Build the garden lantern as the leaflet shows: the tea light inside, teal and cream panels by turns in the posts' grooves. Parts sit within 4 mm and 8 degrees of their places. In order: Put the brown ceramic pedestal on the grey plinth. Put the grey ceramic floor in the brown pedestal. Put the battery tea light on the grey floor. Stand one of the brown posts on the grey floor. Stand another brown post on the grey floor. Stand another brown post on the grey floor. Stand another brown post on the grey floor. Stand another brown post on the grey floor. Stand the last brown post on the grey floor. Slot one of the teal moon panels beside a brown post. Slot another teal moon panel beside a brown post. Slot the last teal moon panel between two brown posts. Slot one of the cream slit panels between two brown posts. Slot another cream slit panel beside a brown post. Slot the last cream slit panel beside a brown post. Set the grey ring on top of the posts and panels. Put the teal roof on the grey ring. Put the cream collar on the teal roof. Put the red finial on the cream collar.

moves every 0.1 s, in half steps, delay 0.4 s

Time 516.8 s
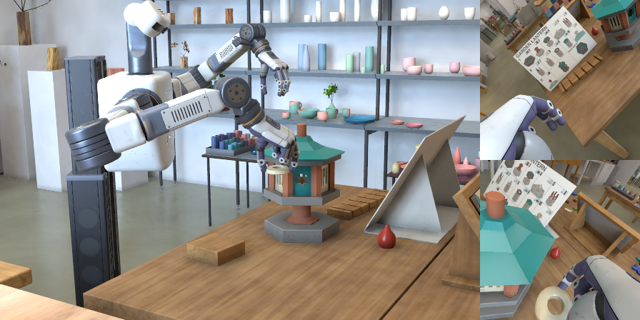C512 R521583628500597526600501496034t515513624i515578625m506545562r490543556l478542551e421564590 L526561807500600500427500569057t516490624i524417626m506417625r490459566l479461560e456556868

R547448592500486500500
R544462589500488500500e582452520
R538480578500492500500
R531498565500496500500
R526510552
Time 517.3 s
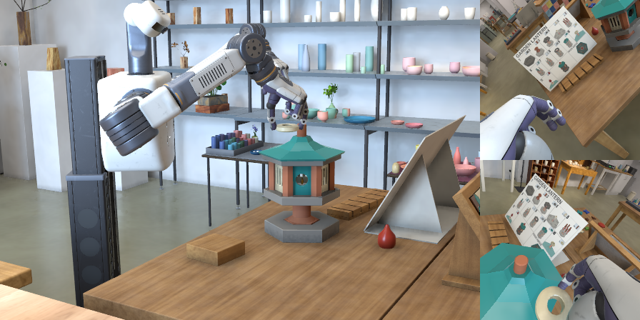C512 R529562643497596526600501508034t515513624i515578625m506545562r490543556l478542551e441555590 L526561807500600500427500569057t516490624i524417626m506417625r490459566l479461560e456556868

R519512538502498500500
R511508523
R504504509
hold
R500500500
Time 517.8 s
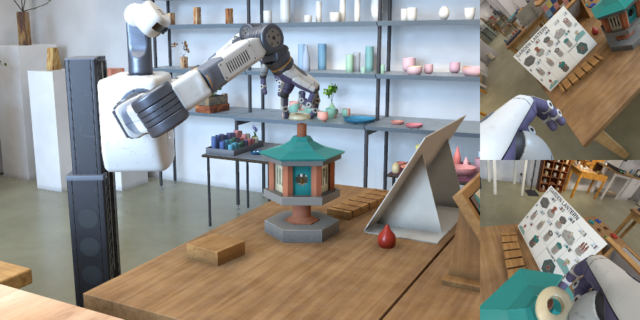C512 R537560660495596526599502513034t515513624i515578625m506545562r490543556l478542551e457547594 L526561807500600500427500569057t516490624i524417626m506417625r490459566l479461560e456556868

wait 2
R500504498
R500508498
R500512498
R502514500500500502500
R500514500t500514498
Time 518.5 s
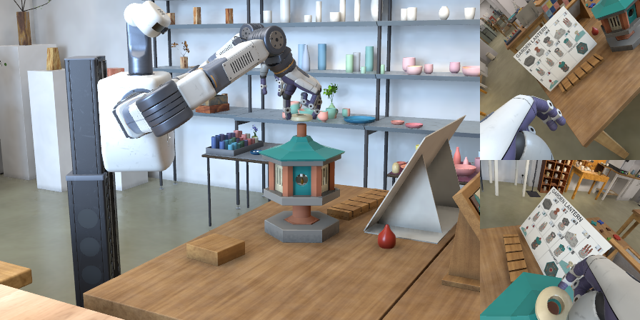C512 R538560663495596527599502514034t515513624i515578625m506545562r490543556l478542551e459546595 L526561807500600500427500569057t516490624i524417626m506417625r490459566l479461560e456556868

R500512500
R500512500
R500512500
R500512500
R500512500
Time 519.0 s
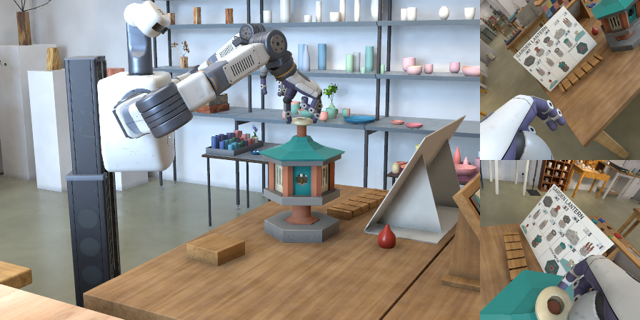C512 R538563662494596526599503514034t515513624i515578625m506545562r490543556l478542551e459547595 L526561807500600500427500569057t516490624i524417626m506417625r490459566l479461560e456556868

R500512500
R500512500
R500512500
R500512500
R500512500
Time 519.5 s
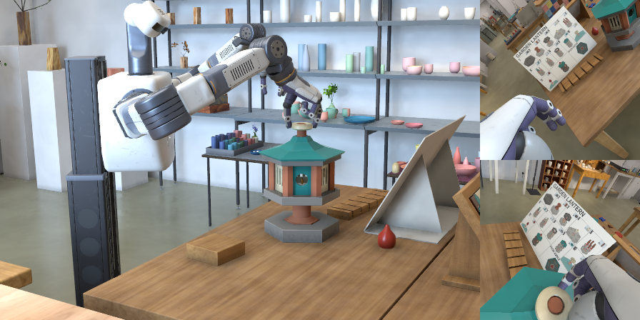C512 R538566662494596526599503514034t515513624i515578625m506545562r490543556l478542551e458548595 L526561807500600500427500569057t516490624i524417626m506417625r490459566l479461560e456556868

R500512500
R500510500
hold
hold
Rt500513499i502488499
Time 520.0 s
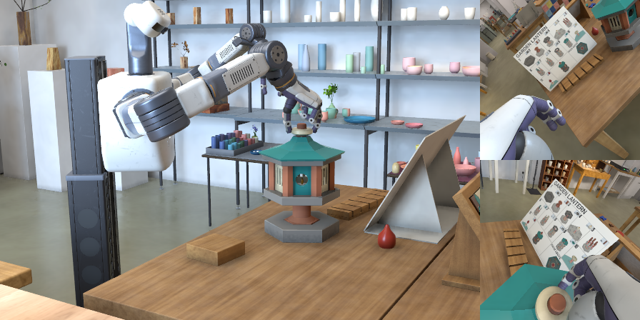C512 R538569662494596526599503514034t515513624i515578625m506545562r490543556l478542551e457550594 L526561807500600500427500569057t516490624i524417626m506417625r490459566l479461560e456556868

R500500498t500506500i501494500
R500496498t500499500i500501500
R500492500t500497500i499502500
R500480500t500496500i499504500
R502470499t500493500i500509500m500499504r500499502l500499501
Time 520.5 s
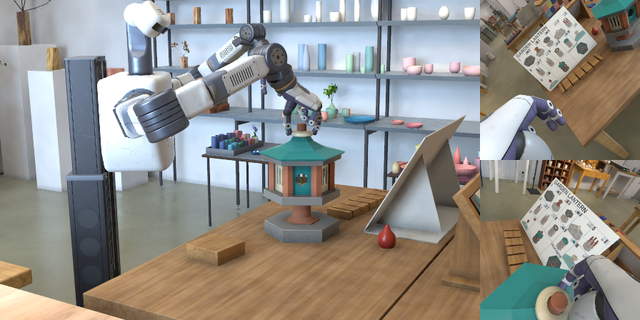C512 R538571662494596526599502514034t515513624i515578625m506545562r490543556l478542551e457550594 L526561807500600500427500569057t516490624i524417626m506417625r490459566l479461560e456556868

R515458489t500496500i500507500m500499506r500498506l501498505
R534454478500502500500r500499504l500499504
R561472462504506499500m500500506r500497504l500499503
R580498450506510500500m500500505r500498504l501498503e522492510
R586530443508514500500m500499505
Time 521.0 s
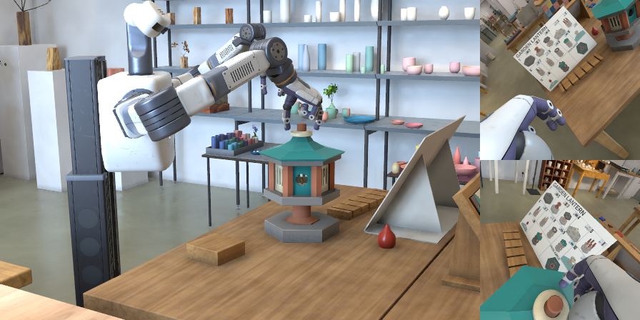C512 R539566662494596526599503514044t515507624i515585626m506545564r490543557l478541551e458549594 L526561807500600500427500569057t516490624i524417626m506417625r490459566l479461560e456556868

R584546443508516500500l501499503
R580560446509516498500r500500502
R577564449509516498500m500500501
R572572452509516498500r500501501l500501501
R567582455509516498500r500501501
